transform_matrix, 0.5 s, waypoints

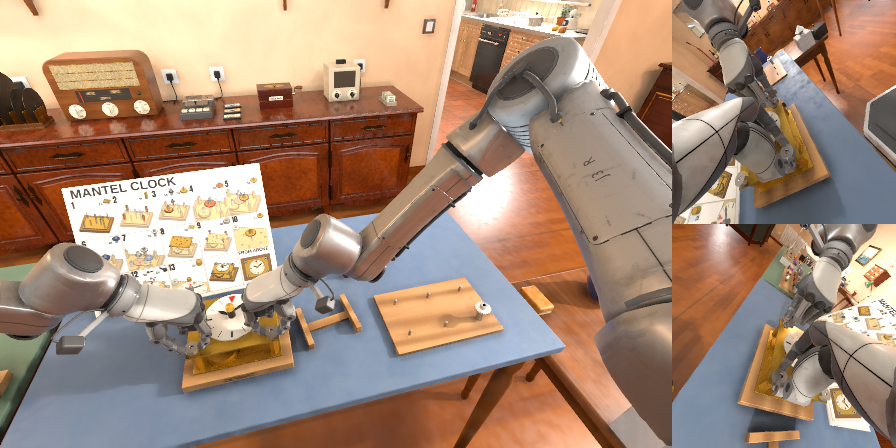R 532 -10 97, 2 2 -100, 25 97 3, 8, tips 16 32 134, 17 66 135, 7 47 70, -11 45 62. L 537 131 96, 0 -2 -100, -2 100 -2, 9, tips 16 -32 134, 17 -66 134, 7 -48 69, -11 -45 61. Base. Camera 140 -24 636, 76 -23 -61, -28 -96 0
right matrix: -0.967 0.254 0.021 0.532 0.255 0.967 0.024 -0.010 -0.014 0.028 -1.000 0.097; gripper: 0.008; thumb: 0.016 0.032 0.134; index: 0.017 0.066 0.135; middle: 0.007 0.047 0.070; ring: -0.011 0.045 0.062
left matrix: -1.000 -0.022 0.002 0.537 -0.022 0.999 -0.024 0.131 -0.001 -0.024 -1.000 0.096; gripper: 0.009; thumb: 0.016 -0.032 0.134; index: 0.017 -0.066 0.134; middle: 0.007 -0.048 0.069; ring: -0.011 -0.045 0.061
base: 0.000 0.000 0.000

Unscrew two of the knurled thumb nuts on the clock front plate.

right matrix: -0.589 -0.808 -0.026 0.532 -0.808 0.589 0.019 -0.011 0.000 0.032 -0.999 0.097; gripper: 0.000; thumb: 0.016 0.048 0.129; index: 0.019 0.050 0.130; middle: 0.007 0.048 0.068; ring: -0.011 0.045 0.061
left matrix: -0.350 -0.936 0.030 0.535 -0.937 0.349 -0.018 0.132 0.006 -0.035 -0.999 0.097; gripper: 0.000; thumb: 0.017 -0.046 0.129; index: 0.019 -0.053 0.130; middle: 0.007 -0.049 0.068; ring: -0.011 -0.047 0.060
base: 0.000 0.000 -0.001
